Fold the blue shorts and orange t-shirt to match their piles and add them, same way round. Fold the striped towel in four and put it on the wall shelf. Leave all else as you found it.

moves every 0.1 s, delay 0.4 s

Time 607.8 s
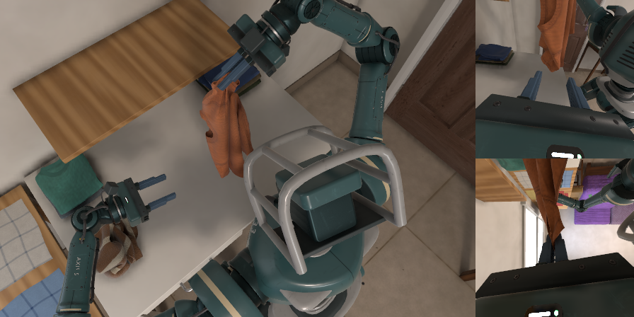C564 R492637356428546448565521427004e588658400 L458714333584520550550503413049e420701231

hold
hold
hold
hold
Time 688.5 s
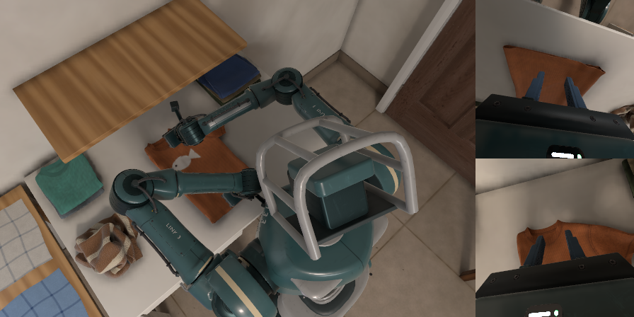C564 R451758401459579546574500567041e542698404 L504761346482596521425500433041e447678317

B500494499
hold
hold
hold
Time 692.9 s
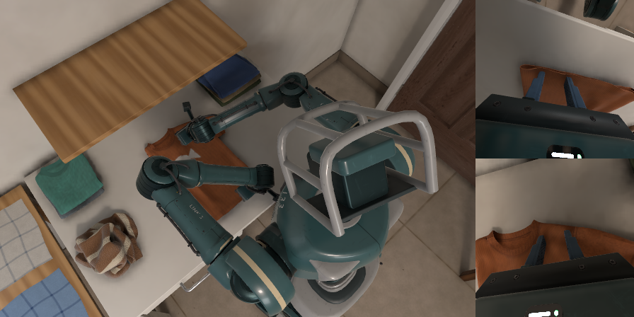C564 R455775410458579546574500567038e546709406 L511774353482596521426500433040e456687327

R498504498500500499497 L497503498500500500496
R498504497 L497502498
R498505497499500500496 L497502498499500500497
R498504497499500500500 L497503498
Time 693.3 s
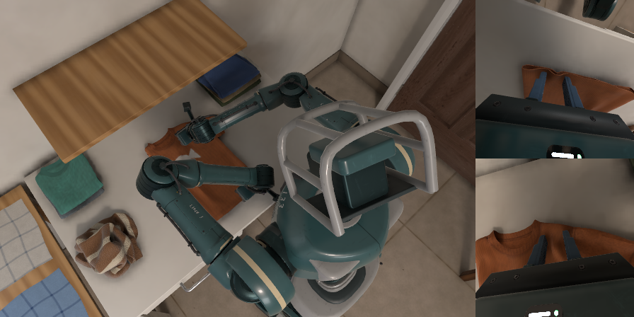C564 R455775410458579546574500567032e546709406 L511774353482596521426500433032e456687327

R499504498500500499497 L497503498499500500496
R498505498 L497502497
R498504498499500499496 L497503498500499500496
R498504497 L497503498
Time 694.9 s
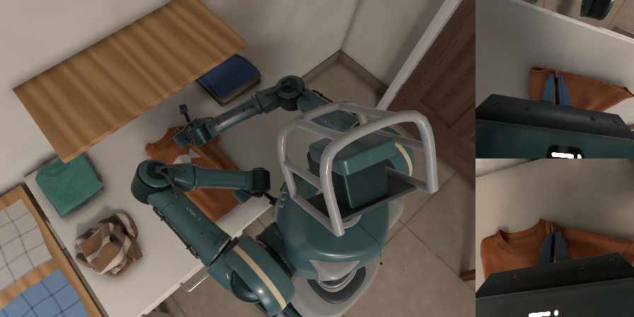C564 R452775407458578546574500567005e543710404 L509774350482596521426501433005e453686324

L499502500
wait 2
R498500498 L498499498
R495495496 L497496497
R492489494 L495492496499500501495
R490484492498500501495 L494488494498500503500
R488482489495500505500 L492487492495500506500
R487482488493500509500 L491488491492500509500
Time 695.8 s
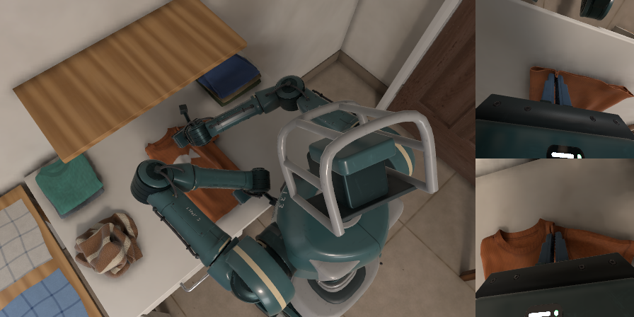C564 R452775407458579546574500567005e543710403 L508774350482596521426500433005e453686323

R487483489491500511500 L491488491490500510500
R487483488491500512500 L490487491490500511500
R487482488491500512500e505498505 L490487492490500511500
R487482489491500512500e503497504 L491487492490500511500
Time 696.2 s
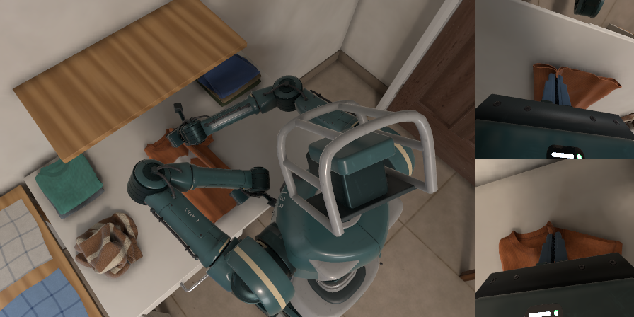C564 R447768403455579542574507567003e542708403 L505769347476596516426492433003e454680324

R487482489491500511500e503499503 L491487492490500510500
R488482488492500511500 L491487492491500510500
R488482489492500511500 L491487492492499510500
R488483489493500510500 L492488492492500509500
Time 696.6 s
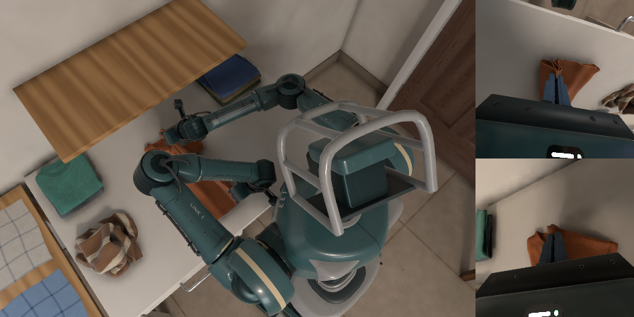C564 R441760398442575532571529564003e544707405 L501763343461592502429471436003e459675327

R490486491494501507500 L493490494493500507500
R492490493496500505500 L495493495495500505500
R496495498498500503500 L497496497
R499498500 L499499499499500501500
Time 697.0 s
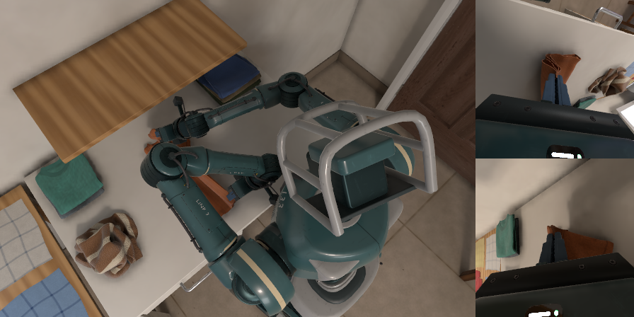C564 R436752393430568524566547559003e544708406 L497757340448585490435453441003e464672329

hold
R500500500
hold
hold
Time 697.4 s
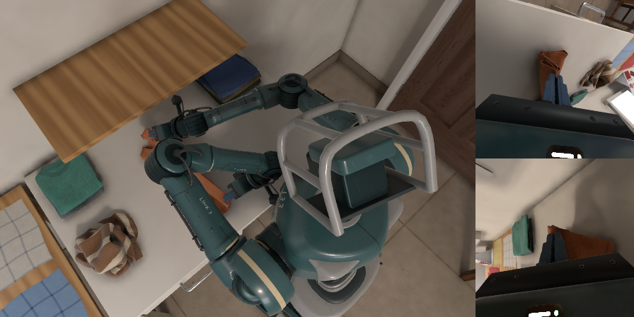C564 R433749391426564521563554556003e544709405 L495755338443581485438445444003e465671330

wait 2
R501503501499500501500 L501502501
R503506503 L503505502499500501500
R506510506498500502500 L504508504499500502500
R508513507497500503500 L506510505499500502500
R508513508497500503500 L506510506499500501500
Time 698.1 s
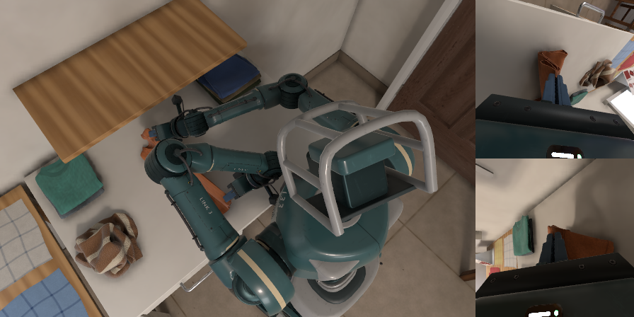C564 R434749391426564520562555556003e545709405 L495755338443580485438445444003e465671330

R508512508498500502500 L506509506498500501500
R509512508498499502500 L507508506498500502500
R510512509497499502500 L507507506498500502500
R510512510497500502500e513505507 L508507506
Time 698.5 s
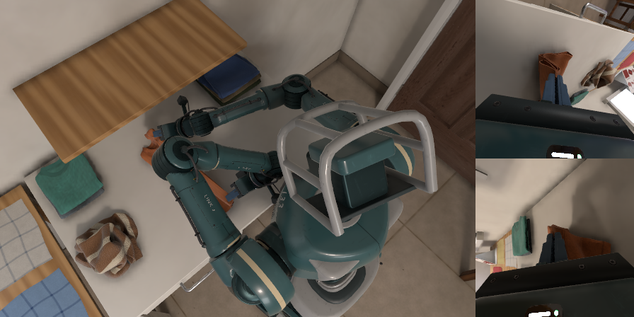C564 R437754394424562518561559554003e549713408 L498759340441579484439443445003e469675334

R509511509498500501500 L507507506499500501500
R509511508 L507508507
R510512509 L508508507
R510513509500499499500 L507508507
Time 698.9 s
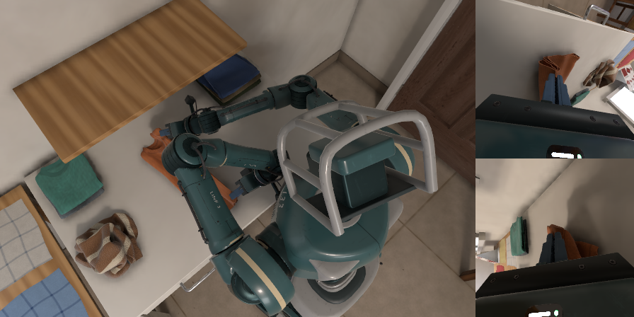C564 R441759398422560515558562552003e555717411 L501762343439577482440440446003e473678338

R510512510 L507508506
R510512509500499498500 L507508506
R510513509501499498500 L507508507501500500500
R509513509501500498500 L507508507501500499500
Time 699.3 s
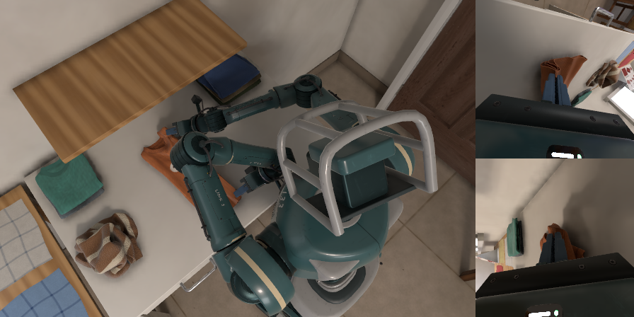C564 R445764401422561514558562552003e559719413 L504766346438576481441439447003e477682341

R510512509502500497500 L507507506502500498500
R508509508 L506506505
R505506505501500498500 L504504504501500499500
R503504503 L502502502
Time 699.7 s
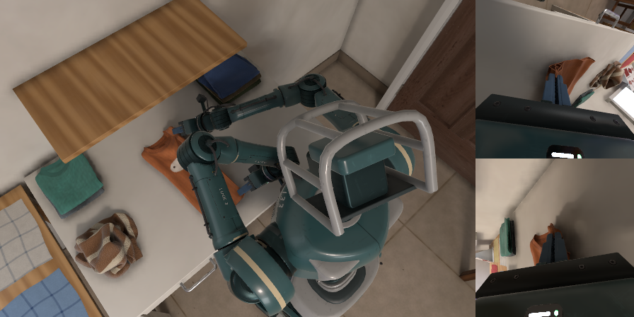C564 R450770405424563514560560553003e563720414 L507769349439577482441440446003e480685342

hold
hold
hold
hold
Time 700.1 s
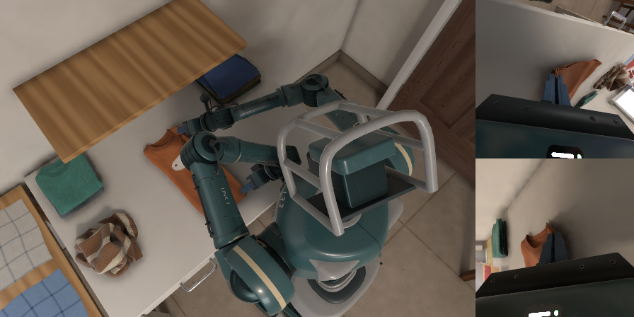C564 R452773408426565515561557554003e564720415 L509771350440578483440442445003e481686343

hold
L499500499
hold
hold
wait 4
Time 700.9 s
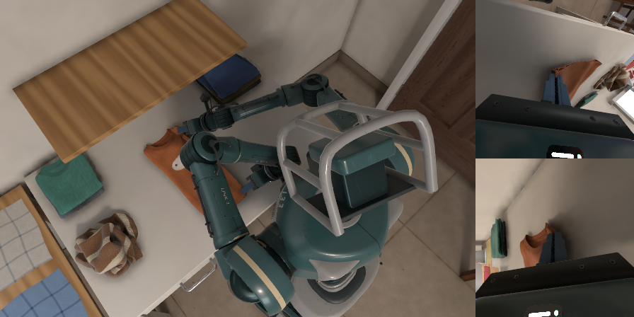C564 R452773408426565515561557554003e565720415 L509771350440578483440442445003e481686343

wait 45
R500500500500499500510 L500499500500500500510
R501499501 L501498501501500499500
R501498502501500500500 L501498501
R501497501501500500509e500495502 L501498501501500499509
R501497500 L501497501501500499500
R502497501500500499504 L501497501501500499504
L501498501501500499500
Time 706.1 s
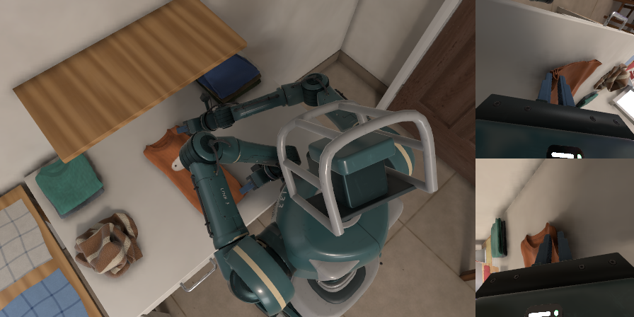C564 R453772408426565515561557555013e565720415 L509771350441579484439443445013e481686343

R501499501 L501498501
hold
L500500500
hold
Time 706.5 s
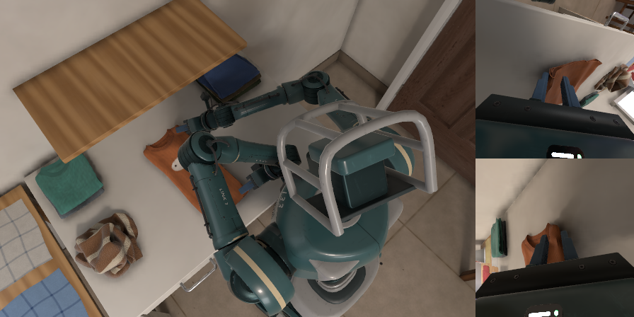C564 R453771408426565515561556555026e565718416 L509769351442580485438445444026e480685342

hold
R503495500502499498503 L500496501502499497503
R507490501504497496507 L501491501505499495507
R511485502506495494500 L500487502508497493500
R514483502508494493500 L500484503510496491500
R513484501508493493500 L500485503510495490500
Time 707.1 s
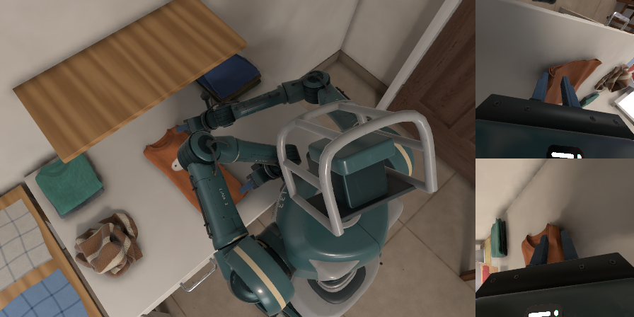C564 R454771408426566515562556556026e565717416 L509769351443581485438446444026e479684342

R511488498507493494504 L499488502509494491504
R509491498507492494500 L497491501509493492500
R508492497506491494500e500483502 L494492500508493493500
R508493495506490494500e501484502 L491493497508492493500
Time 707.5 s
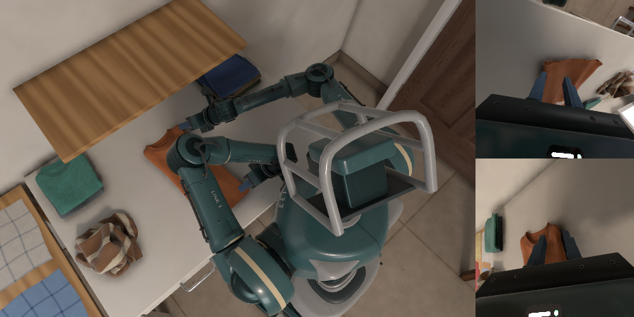C564 R458764409431570517561544565033e567709419 L510763352453588494435461435033e470678336

R508494495506490495503e502486502 L489494494508490492503
R508495495505490494500 L486495492507489492500
R507494495505489494500 L484494491507489492500
R508496495505489494500 L483495489507488492500e474496466
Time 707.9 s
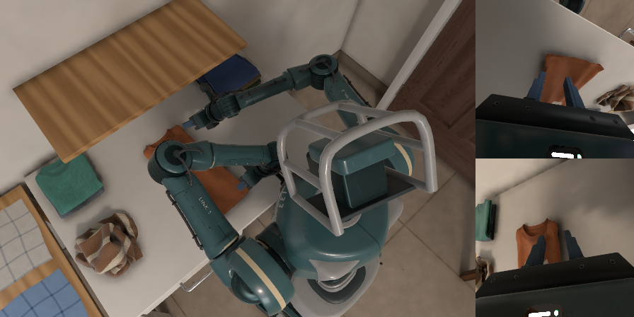C564 R462760408435575515555532577037e568702420 L508759352465594501439478424037e461676329

R508497495505489494500 L481495488506488492500
R507496494505488494500 L481496488505488492500
R507496494505488494503 L481496488505487492503
R508497494504488494500 L481497489505487492500
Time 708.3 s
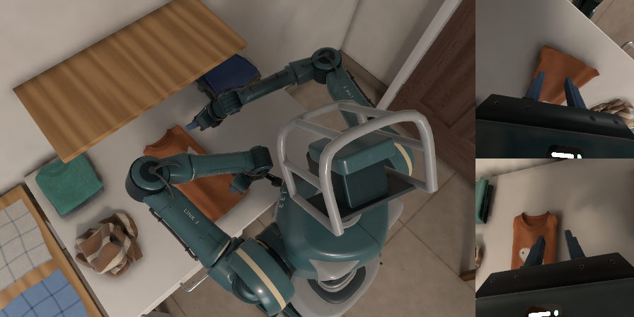C564 R466758406439579512544521587040e569697421 L501756348476597507450494413040e449675315

R508499494503488494500 L480497491504487493500
R507499493503488494500 L481498492503487493500
R507499493503488495500 L483498493503488493500
R507499493503488495500e498494499 L486499496503488493500
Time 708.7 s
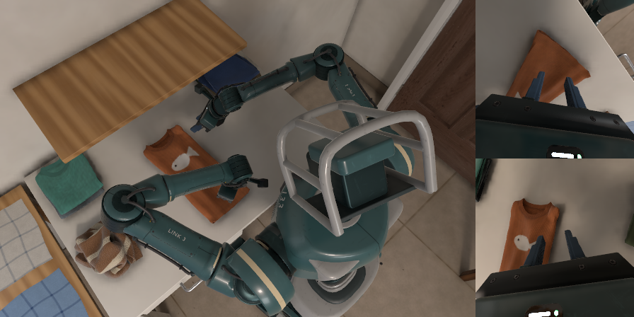C564 R469756403445583507529511595043e569694421 L493755343486598512468507405043e439676297

R507500493502488496503e501494500 L487500498502488494500
R506501492501488496500 L487500501501488494503
R506501492501488496500 L487500503501489494500
R505500490502488497500 L487501504501489494500
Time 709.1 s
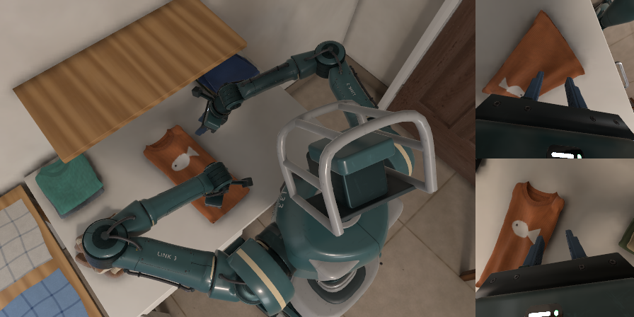C564 R472755400451587502512505599043e569692421 L485753340495599515487515402043e434679282

R505501489502488497500 L487501505501488494500
R504502489502488497500 L486501507500488494500
R503502489501487497500 L485502508500488493500
R503502488501487498500 L484503510500488493500
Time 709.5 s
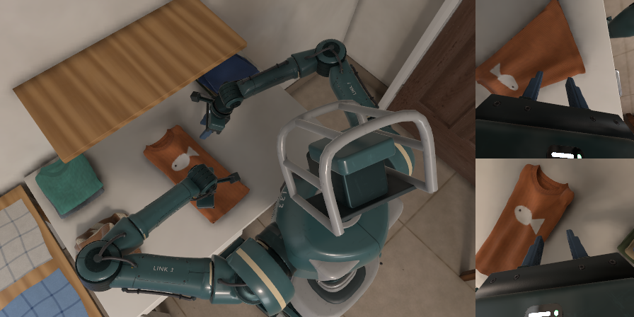C564 R475755397456590495494502600046e569691421 L479754341501599517506517402046e433682274

R502502487501487498500 L483503511500487493500e499502494
R502503486502486498500 L484503512500487493500
R502503486502486498500 L483503513500487492500
R502503486501486498500 L483504514500487492500
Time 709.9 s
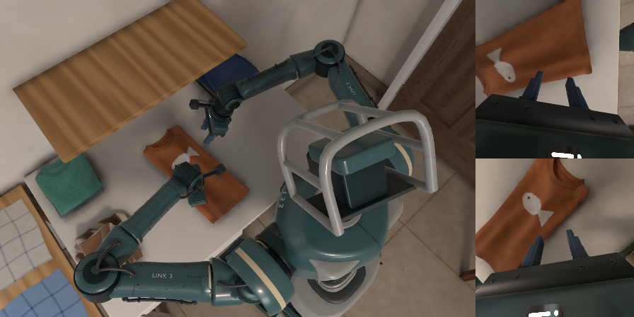C564 R477756392461591489475501597046e568692420 L473754344508598518526515405046e432685270

R501504485500485498500 L483504516499487492500
R501505485501485498500e491500496 L483505517499487492500
R501504486501486498500 L483505517499487492500
R500503488501488498500 L487504514499489493500
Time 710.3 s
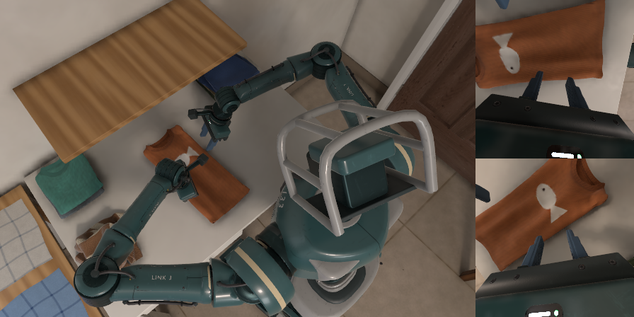C564 R477757386466593484456499590046e565693419 L466756350516597520546511412046e432687269

R500503491500492499500 L491503510499492495500
R500502495500496499500 L495502505
hold
R500500500500500500500 L500500500
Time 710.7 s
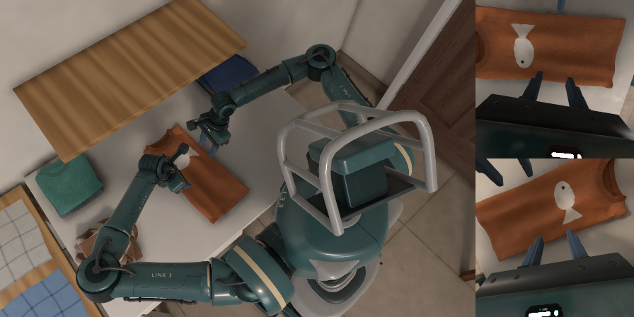C564 R478759379473594478437500578046e561693417 L459758357524595522563502422046e432690273

hold
L500501500500499500500
R499504500500499500500 L500504500500498500500
R498509500500498500500 L501509500500498500500
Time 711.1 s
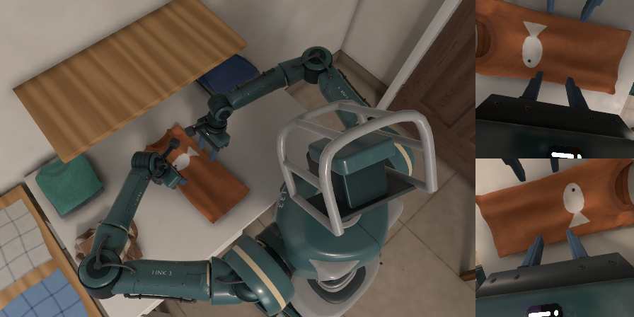C564 R478760378475594477433500574046e560694417 L457758359526594523567500425046e432690274

R497515501500497500500 L502515501500497500500
R497519501500497500500 L502519501500497500500
R498521500500498500500 L501520500500498500500e500504504
R499520500 L500519500
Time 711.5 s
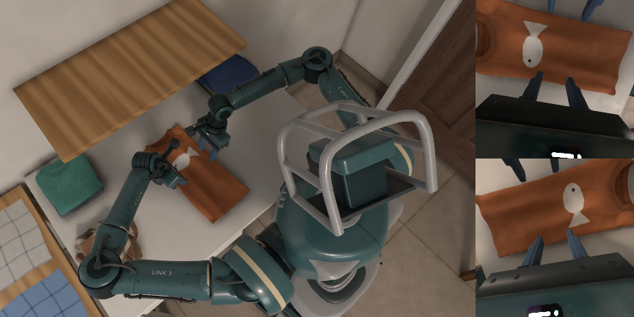C564 R477761378475594477432500573046e560695417 L457759359525594523568500427046e432691274

R499516500500499501500 L500515500
R499511500 L500511500
R500506500500500500500 L500505500
hold
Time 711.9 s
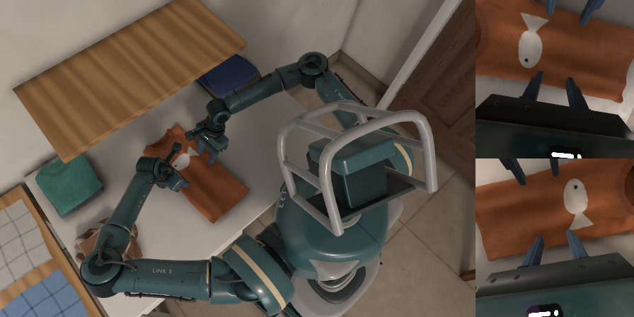C564 R477769378476594476430500571046e558700416 L458767359525594524571500429046e432693275

hold
hold
R500500500 L500501500
R499502500 L500502501
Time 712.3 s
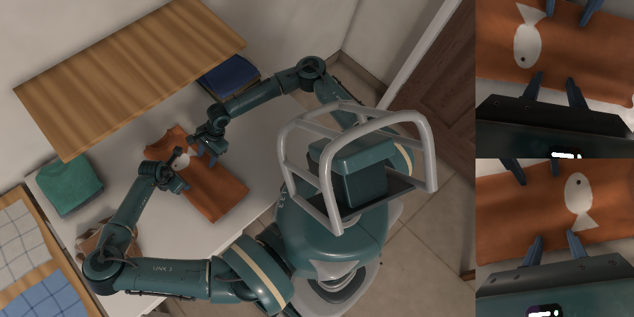C564 R476773378476594476429500571046e558702416 L458771359525594524571500429046e432695276

R499503499 L500503501
R499504499 L501503501
R499503499 L501503501
R499503499 L501503501
R499504499 L501504501
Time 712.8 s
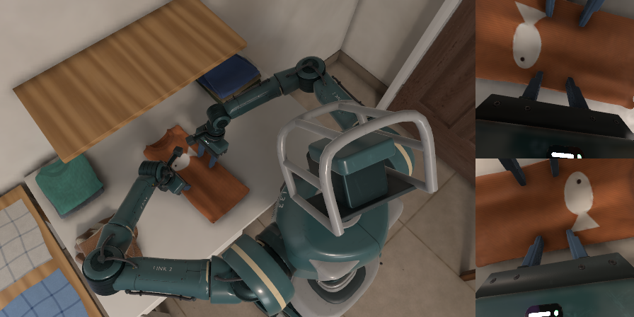C564 R476774378476594476429500571046e558703415 L458772359525594524571500429046e432695276

R499504499 L501504501500499500503
R500504499 L501504500500499500503
hold
L500503500499500500497
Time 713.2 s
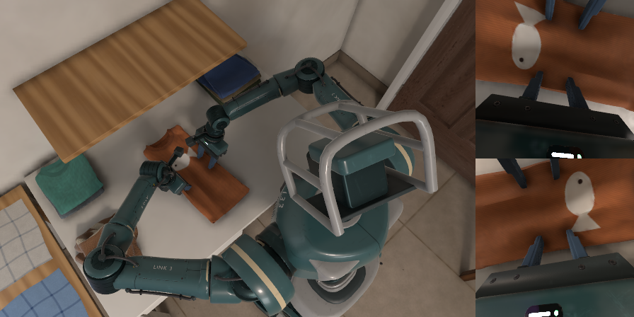C564 R476775377476594476429500571046e557703415 L458773360524594524571500429046e432696277

R500504499500500500503
R500504500500500500503
hold
R500504499500500499497
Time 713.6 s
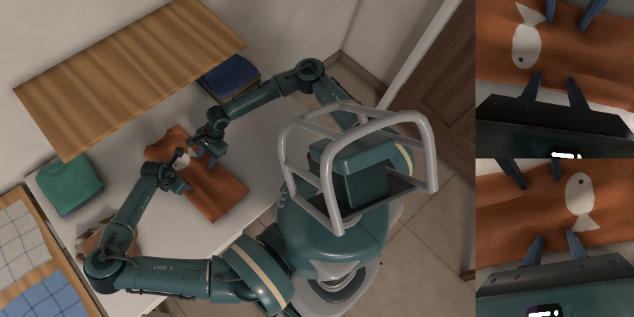C564 R476775377475594476429500571046e557703415 L458773360524594524571500430046e432696277

L501504499
R500504500 L501504499500501500503
hold
hold
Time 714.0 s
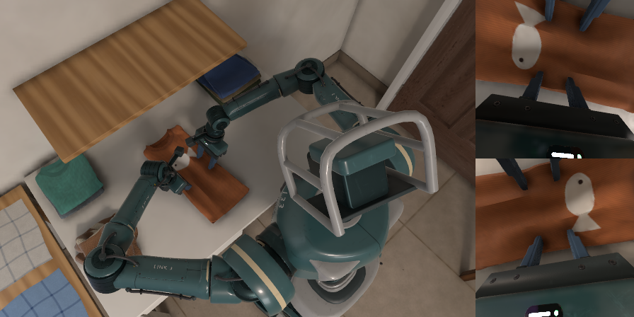C564 R476775377476594476429500571046e557704415 L458773360524594524571500430045e432696277

hold
R500504500500500500497 L500504500500500499496
R500504500500500500508
hold
L500504499499500500500
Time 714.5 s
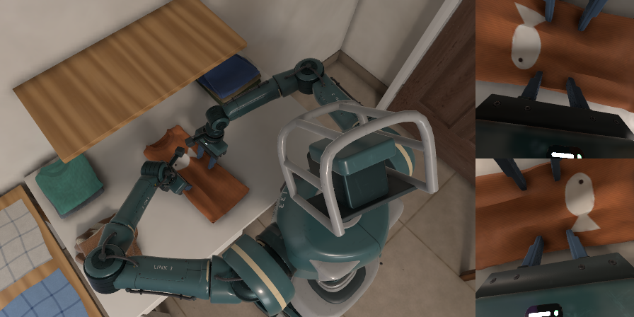C564 R476775377476594476429500571045e557704415 L458773360523594524571501429048e432696277

R500504500500500500496 L500504499499500500496
hold
hold
R501505500
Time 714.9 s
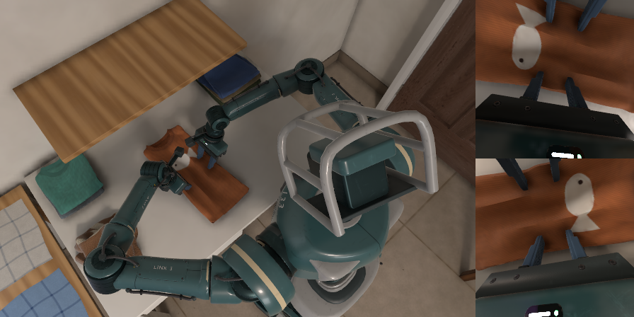C564 R475775377476594476429500571043e557704415 L458773360524594525571501429044e432696277

R501505500500500499496 L501504499499500500495
hold
hold
hold
R500504500500500500496 L500505500500500499496
